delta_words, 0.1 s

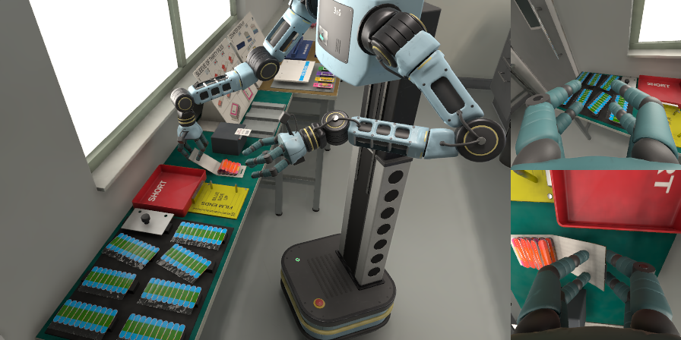R -249 814 1186, 7 100 -1, -98 7 19, 17, tips 19 -17 131, 19 16 131, -19 17 131, -19 -16 131. L -26 565 780, -93 30 -20, -15 17 97, 40, tips 19 28 131, 19 -28 131, -19 -28 131, -19 28 131. Base. Camera 1675, -2 60 80, 100 3 0

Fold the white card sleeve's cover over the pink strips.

R right 8 up 8 near 1 tipaway 2 tipleft 12 close 1t500500500i500500500m500500500r500500500 L right 1 up 1 away 1 tipaway 0t500501500i500500500m500500500r500500500 B500500500
